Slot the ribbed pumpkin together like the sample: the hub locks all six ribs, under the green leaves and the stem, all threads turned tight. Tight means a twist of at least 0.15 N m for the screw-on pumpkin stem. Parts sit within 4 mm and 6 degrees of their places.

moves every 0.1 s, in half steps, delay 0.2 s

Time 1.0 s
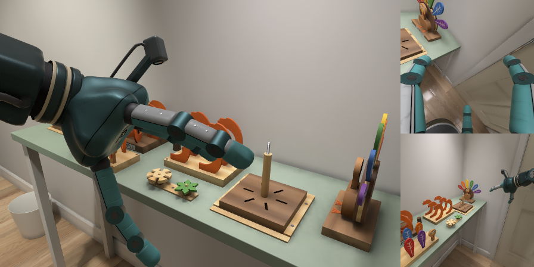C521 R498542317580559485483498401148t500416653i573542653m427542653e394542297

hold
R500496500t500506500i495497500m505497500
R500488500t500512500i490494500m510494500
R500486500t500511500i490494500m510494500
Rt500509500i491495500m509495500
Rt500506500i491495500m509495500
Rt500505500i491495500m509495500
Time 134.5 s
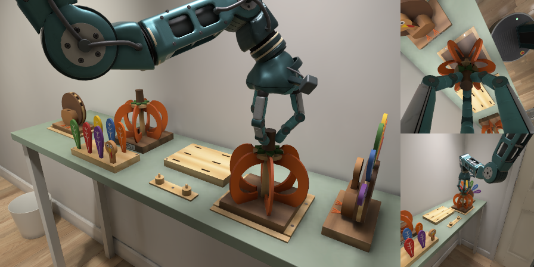C521 R532555383500600500403500524017t500482651i514508651m486508651e458508354

R501498502498612501500
R501500502498612501500
R500498500500596500500t500512494i485491491m515491491
R499496498500556500500t500502499i497498499m503498499
R499496498500502500500t500499500i501500500m499500500
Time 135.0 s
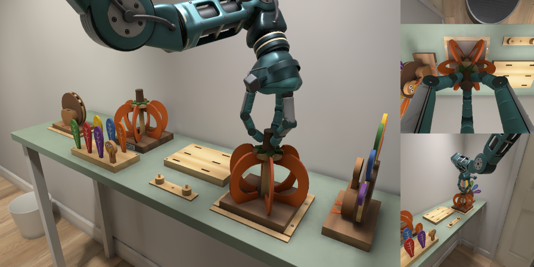C521 R532555384500600500467500594017t500482651i514508651m486508651e469500364

R499496498500444500500t500499500i501501500m499501500
R499498498500406500500t500498499i501501499m499501499
R499500498500390500500i501501499m499501499
R500500500500388500500t500498500i502501500m499501499
R500500500500388500500t500500501
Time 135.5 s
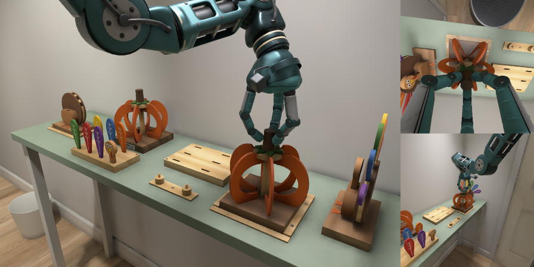C521 R532555383500600500440500580023t500479651i516509651m483510651e468501363

R500500500502388499500t500501502i499499502m501499502
R499500498502388499500t500507501m506496502
R499500498501404497500t500508501i497498501
R501500497501446497500t500499500i495497500m504498500
R499502498500498500500t500507496i491495495m508495495
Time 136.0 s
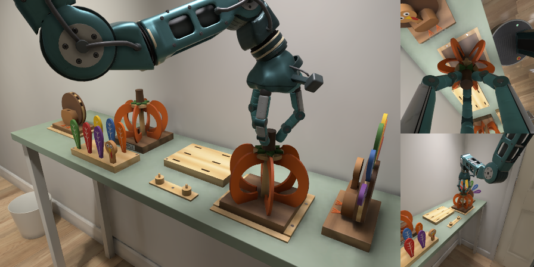C521 R532555383500600500401500487021t500481653i516509653m485509653e457509352

R497504499498554501500t500515492i481489489m519489488
R498502501498594501500t500520490i478487485m523486484
R500502500500612500500t500518491i481489488m520488487
R500502500500614500500t500521489i478487485m524486484
R500500500500612500500t500523488i475486482m526484481
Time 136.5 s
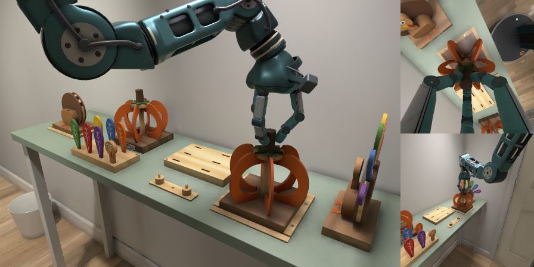C521 R532555383500600500406500534018t500481652i514508652m486508652e459507356

R500500500500612500500t500524487i474485481m528484479
R500502500500612500500
R502500499498596501500t500515493i484490490m518489489
R501498497498554501500t500502499i497498499m503498499
R499498498500502500500t500499500i501500500m499500500
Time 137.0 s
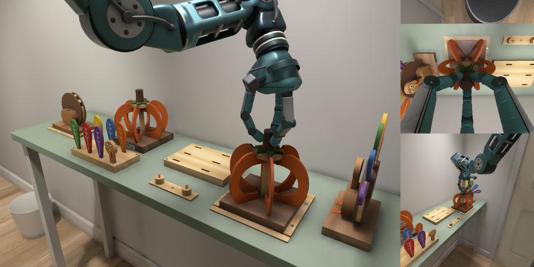C521 R532555384501600500474500596017t500481652i514508652m486508652e472498365

R499498498501444502500t500498500i501501500m499501500
R499500498501406502500t500498500i501501500m499501500
R499500498500388500500t500498499i502501499m499501499
R499500498502386499500t500495500i506503500m495503499
R500498500502386499500t500497500m494503499
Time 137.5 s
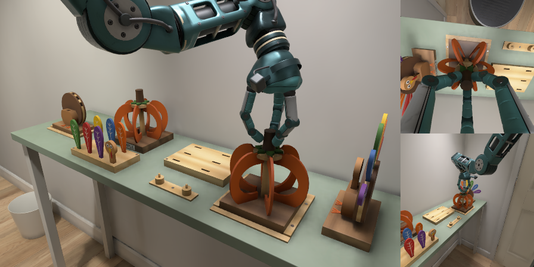C521 R532555383499600500441500581023t500479652i516509652m483510653e468501363

R500498500501388497500t500505500i497498500m499501500
R500500500501388497500t500511500i495497500m499501500
R502500499501404497500t500506500m501500500
R502500499502444499500t500505497i493496496m509495496
R498502501500498500500t500511492i484491489m519489490
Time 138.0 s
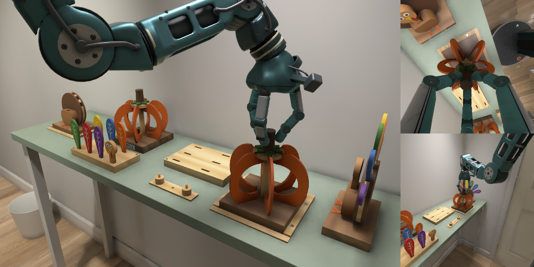C521 R532555383500600500401500487024t500482653i516509652m479512652e457509352

R498502501500556500500t500515490i480488486m523487487
R498500501500594500500t500512494i486492492m516491492
R501498502500610500500t500513493i484491490m518489490
R501498502500614500500t500515492i482489488m521488488
R501498502500614500500t500517490i479488485m523486485
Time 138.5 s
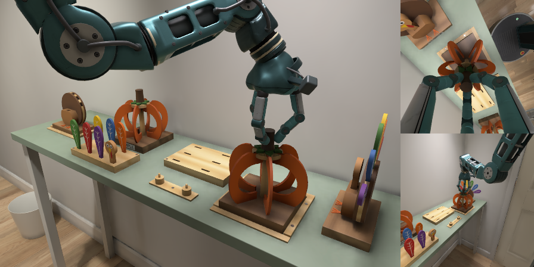C521 R532555383500600500406499533018t500483650i513507650m483510650e459507356

R501498502498614501500
R503498501497614499500t500517491
R503498501497596499500
R502498499498556501500
hold
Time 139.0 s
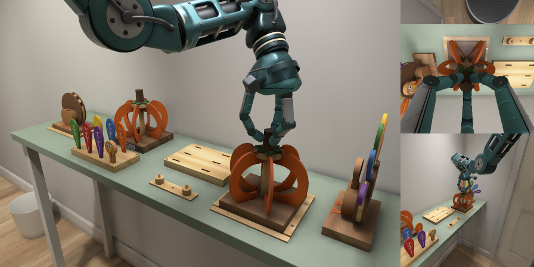C521 R532555384501600501466500594017t500483650i512507649m483510650e469501364

Rt500514492i483489488m521487487
Rt500512494i485490491m518489490
Rt500508497i491494495m511493495
R500496500t500501499i498499499m502499499
R500496500500484500500t500499500i501500500m499500500
R502498499500444500500
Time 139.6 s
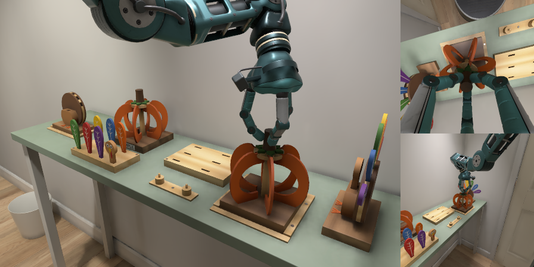C521 R532555384500600500481500598018t500483651i513507650m483510650e473497366

R500498500500406500500t500499499i501501499m499501499
R497498499499390498500t500499499i500500499
R497500499499388498500m499500500
R499502498500388500500m501499500
R500502500500388500500t500496502i501501503m499500503
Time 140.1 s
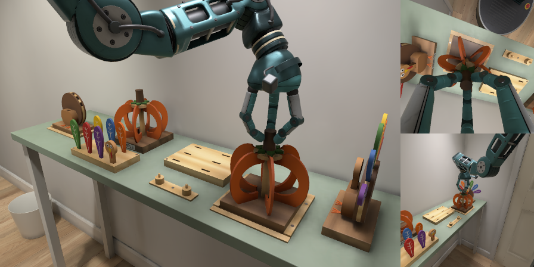C521 R532555383500600500419500559024t500479650i515509650m481511650e462505359

R500500500502388499500t500495502m504498502
R501500497502406499500i500500502m507496502
R501500497501446497500i497498500m504498500
R499500498500498500500i496497500m505497500
R500502500498554501500t500506498i492496496m509495495
